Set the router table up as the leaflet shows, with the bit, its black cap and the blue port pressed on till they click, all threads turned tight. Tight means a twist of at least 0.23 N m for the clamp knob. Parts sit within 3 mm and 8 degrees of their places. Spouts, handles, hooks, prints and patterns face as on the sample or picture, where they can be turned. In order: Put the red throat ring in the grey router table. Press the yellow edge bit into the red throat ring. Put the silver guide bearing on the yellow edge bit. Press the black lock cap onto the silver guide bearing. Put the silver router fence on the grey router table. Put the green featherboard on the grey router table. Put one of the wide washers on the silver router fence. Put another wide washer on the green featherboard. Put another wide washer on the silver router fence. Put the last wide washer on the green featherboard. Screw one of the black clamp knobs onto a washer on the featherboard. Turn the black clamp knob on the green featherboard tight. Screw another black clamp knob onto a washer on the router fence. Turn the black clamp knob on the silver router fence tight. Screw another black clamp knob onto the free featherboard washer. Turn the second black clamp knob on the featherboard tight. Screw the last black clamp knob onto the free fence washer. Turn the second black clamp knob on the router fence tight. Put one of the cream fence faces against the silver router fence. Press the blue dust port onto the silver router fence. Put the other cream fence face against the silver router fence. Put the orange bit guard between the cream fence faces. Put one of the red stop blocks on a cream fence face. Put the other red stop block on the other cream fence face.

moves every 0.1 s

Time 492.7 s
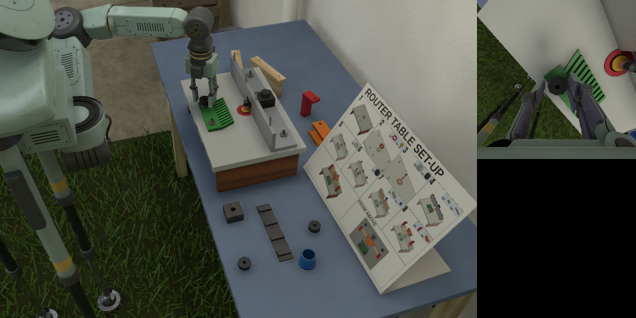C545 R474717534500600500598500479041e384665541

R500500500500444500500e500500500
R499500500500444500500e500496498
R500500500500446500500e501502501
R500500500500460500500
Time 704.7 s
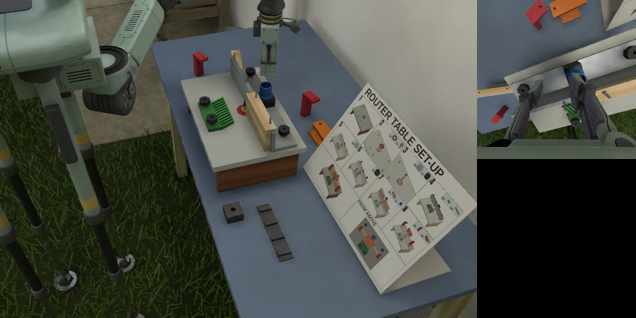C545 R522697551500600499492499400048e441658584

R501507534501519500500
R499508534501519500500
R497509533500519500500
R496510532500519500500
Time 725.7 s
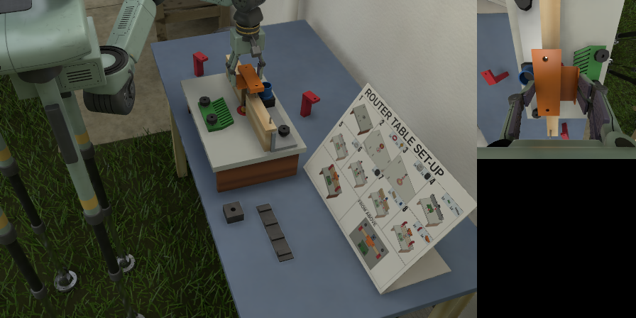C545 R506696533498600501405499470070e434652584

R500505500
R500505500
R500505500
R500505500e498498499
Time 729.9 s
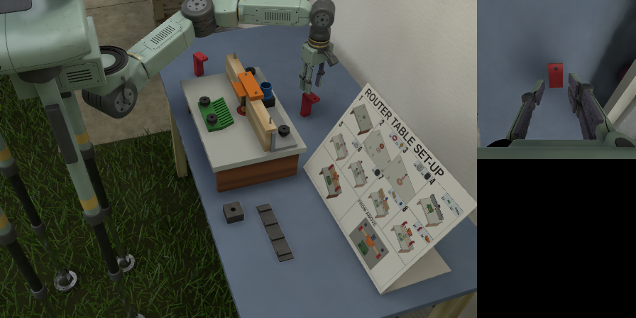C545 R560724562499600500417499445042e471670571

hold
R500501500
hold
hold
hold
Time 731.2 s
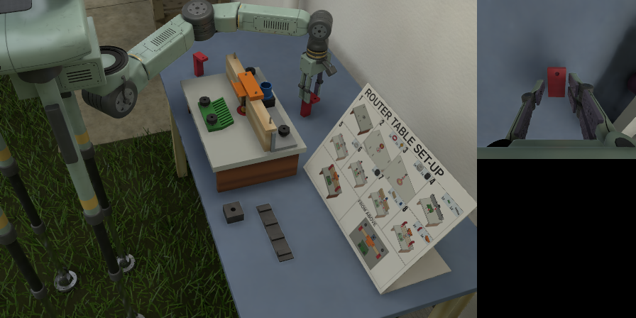C545 R560733563500600500418500442042e470674573

hold
hold
R500500500500500500481
hold
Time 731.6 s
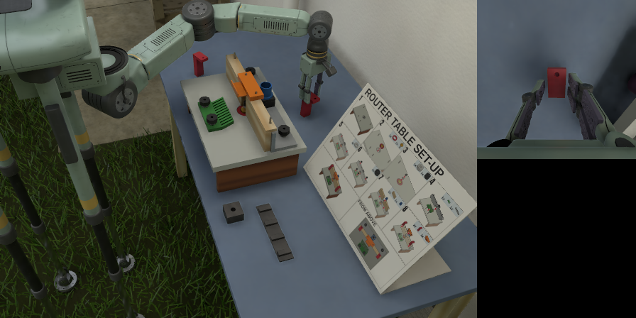C545 R560734562500600500418500442039e470675573

hold
hold
hold
hold
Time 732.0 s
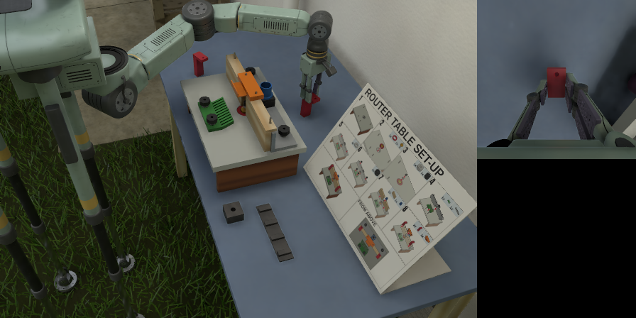C545 R560734563500600500418500442030e470675573

hold
R500500500500500500490
hold
hold
hold
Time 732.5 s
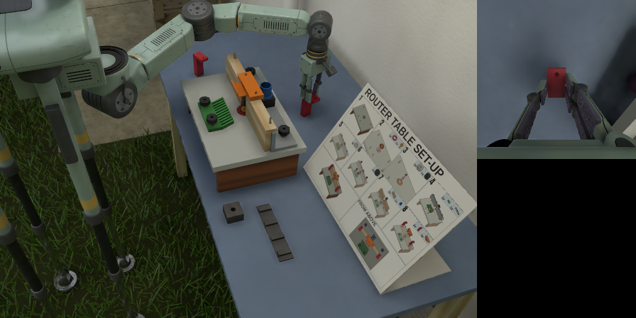C545 R560734563500600500418500442030e470675573

hold
R499494499
R499487498
R496477494500497500500
R493469489500494500500
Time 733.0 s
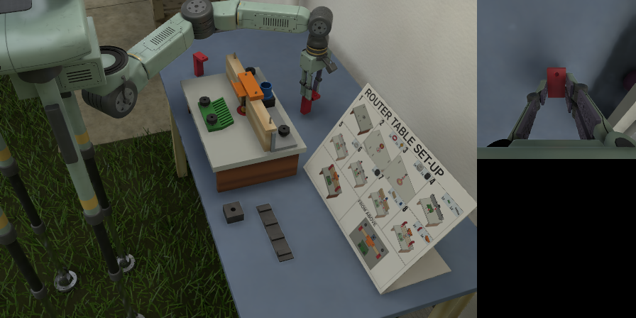C545 R559729561500600500419500441030e470672573

R487462482500491500500
R483459475500488500500
R480457471500485501500
R480458470500484501500
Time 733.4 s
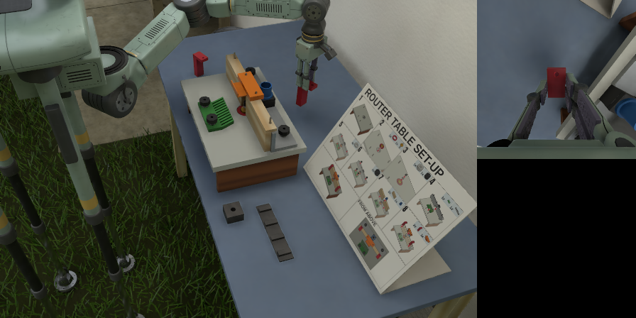C545 R553712552501600501430501428030e465662573

R479459469500484501500
R478460468499484501500
R477462466499483501500e494483495
R476463464500482500500e494485495
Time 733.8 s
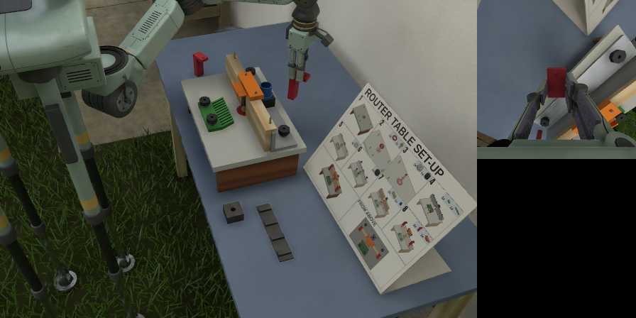C545 R545696540500600501447500415030e461652571

R476466464500482500500e497488495
R476466464499482501500e499489494
R475468463499481501500e499487492
R475471462500480501500e502490491
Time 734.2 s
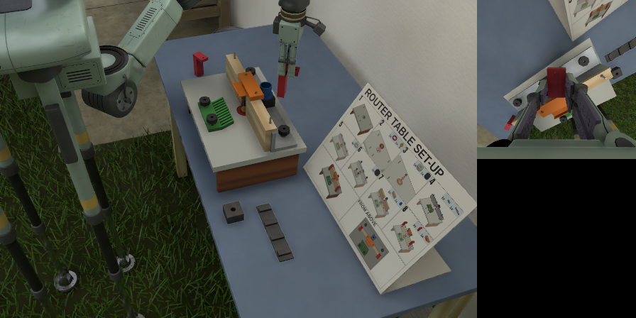C545 R533680523500600500475500403030e460646568

R475478462500481500500e501491492
R474485461499481501500e503494493
R475492463499481501500e504496494
R475497462499480500500e507500494
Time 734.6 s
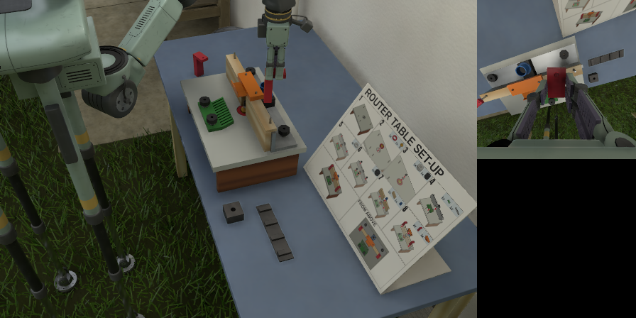C545 R522673506500600500503500400030e461643565

R475502463500481500500e508501494
R476509465500482501500e511505495
R483521475499487501500e513514500
R491533485499492500500e510518505
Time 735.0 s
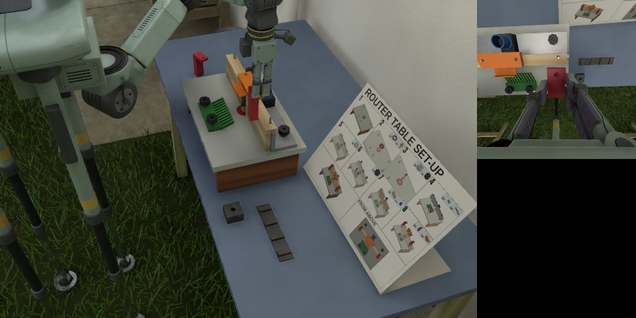C545 R513676493500600501526501403030e465645563

R497535494
R499530499
R500524500
R501518501
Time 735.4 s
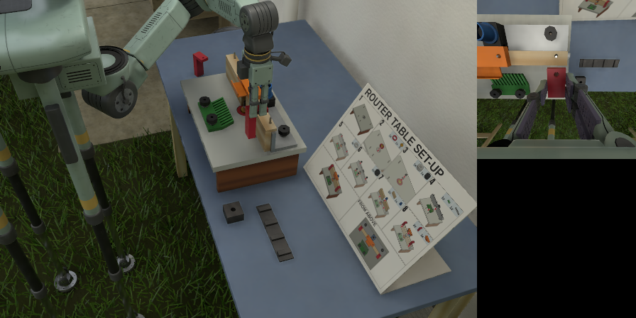C545 R511691491500600500530500405030e467651566

R500511500
R500506500
hold
R500501500
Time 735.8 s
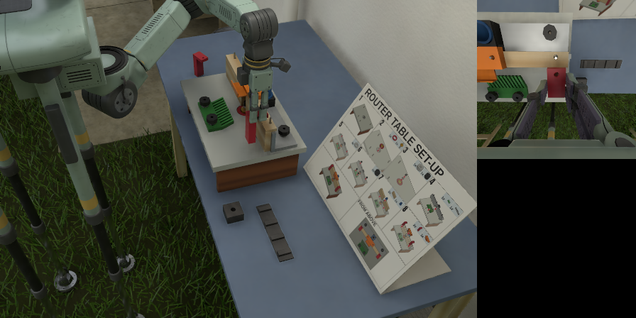C545 R511694490500600500530500405030e467652567

hold
hold
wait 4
R503500502
R507500503500500501500
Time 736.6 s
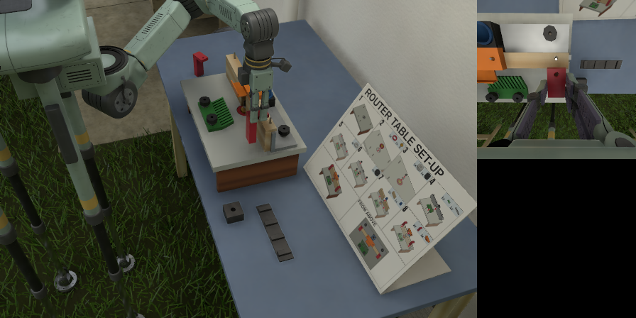C545 R512694491500600500530500405030e467652567

R510502504
R511503504
R509503503
R505503502
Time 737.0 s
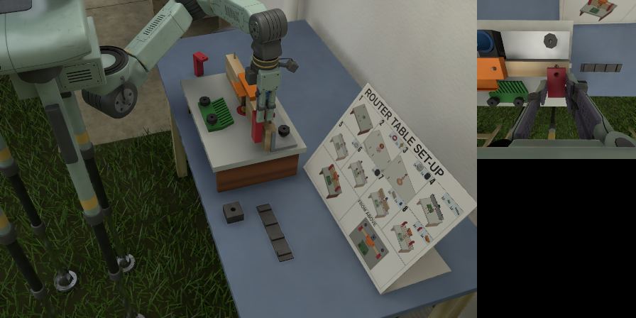C545 R516695492499600500530500405030e468653566

R502503501
hold
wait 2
R500501500
R500503500
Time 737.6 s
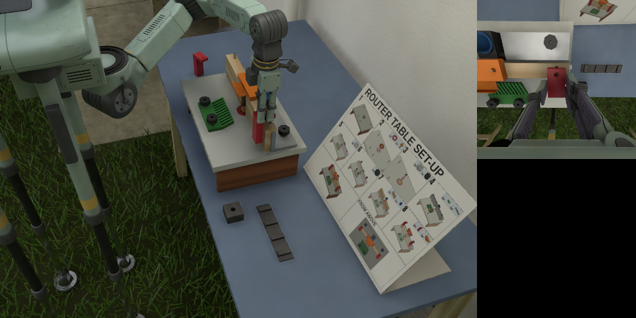C545 R517696493499600500530500405030e468654566

R500504500501501501500
R500505500
R500505499500500500500
R500505500
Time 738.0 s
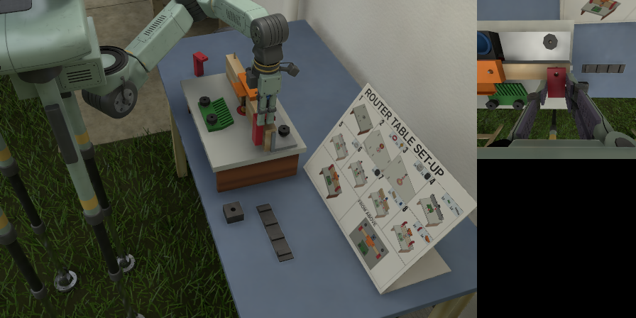C545 R517698492499600501530501405030e469654566

R500505500
R500505500
R500504500
R500504500
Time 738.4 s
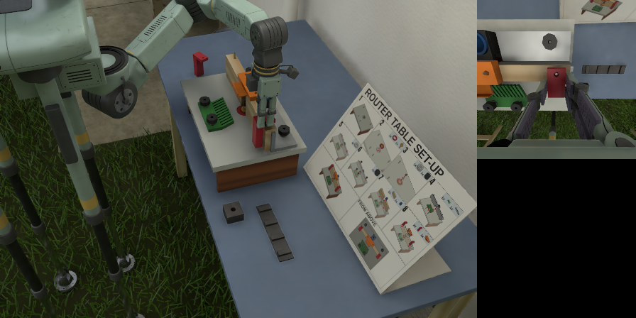C545 R517700492499600500530501405030e469655567

R500505500
R500505500
R500504500
R500503500
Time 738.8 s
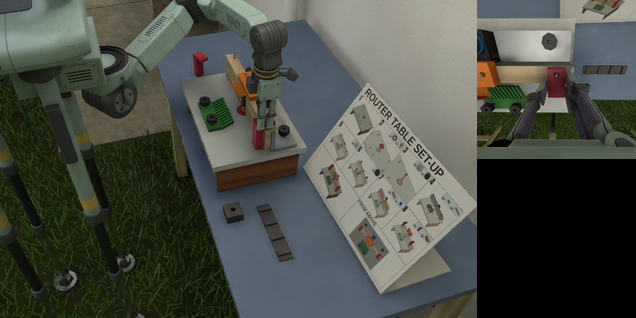C545 R517702492499600501530501405030e469656567

hold
hold
hold
R500500500500500500510
hold
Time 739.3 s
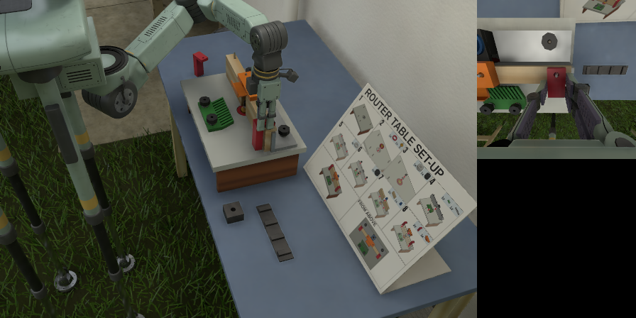C545 R517703492499600500530501405030e469656567

hold
hold
hold
hold
R500494500
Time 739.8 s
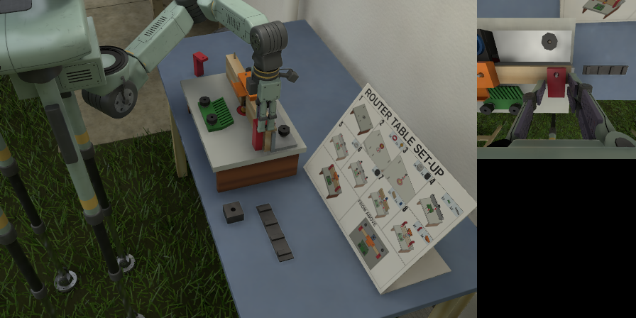C545 R517702493499600500530501405040e469656567

R499487501
R498479504500501500500
R495475511500503500503
R489479526500507500500e483502515
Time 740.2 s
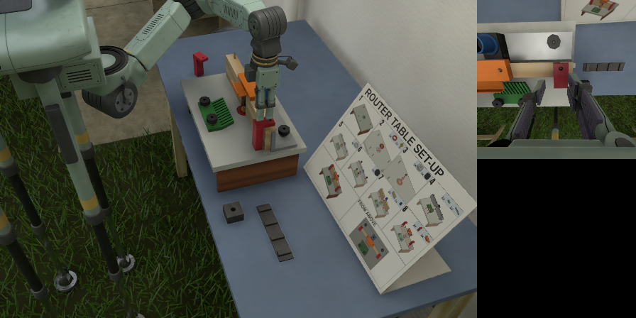C545 R515693496499600500527501404040e467653567

R484488541500510500500e474512526
R480496549500512500500
R480500550500513500500e460510529
R480502550500513501500e455506526
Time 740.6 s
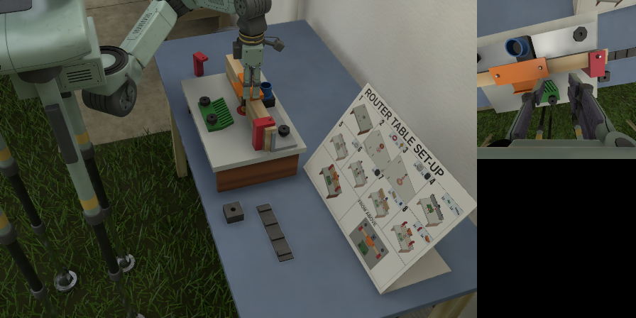C545 R507692516500600500509500400043e453658579

R479502550500513501500e451502522
R479502551500513501500e449500518
R479502551501514500500e447496513
R479502550501513500500e447496509
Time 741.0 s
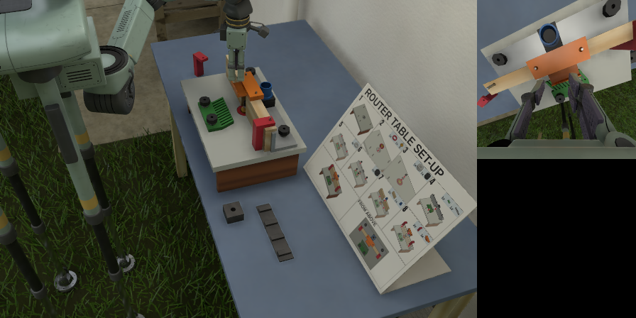C545 R498692538500600500489500401043e431659587

R480502549500513500500e452500506
R480501551500513501500e454501504
R480502550501513500500e458503502
R479504550501513500500e459501499
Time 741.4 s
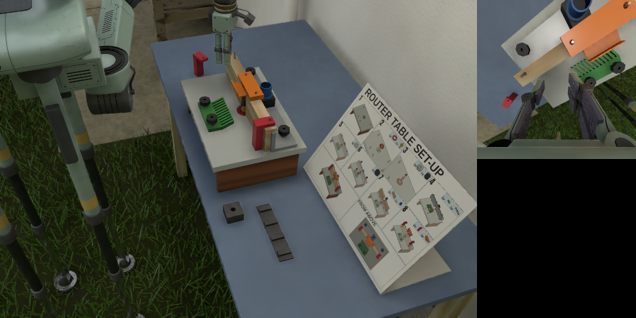C545 R489693559500600500471500404043e411660589

R479507549500513500500e463503498
R480511549500513500500e466503496
R481516549500513500500e469505496
R481520547501512500500e472503495
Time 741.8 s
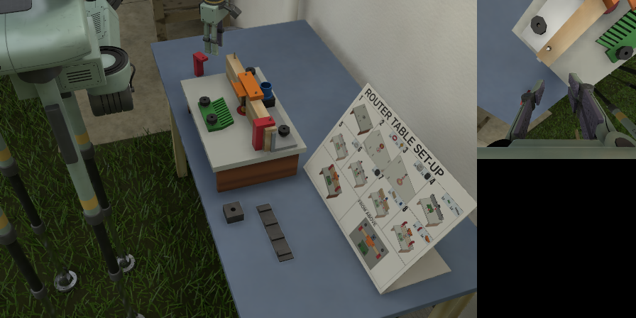C545 R481699580500600499453499412043e396662588

R481523546501512500500e474504495
R481524545501512500500e480512498
R482524545501512500500e483517500
R483523544501512500500e485506497
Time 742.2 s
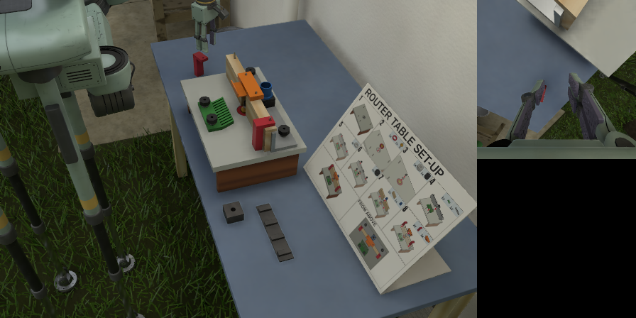C545 R473709599500600500439500421043e386666587

R482523543501511500500e487503496
R483521539500510500500
R486519534500509500500
R489517529501508500500
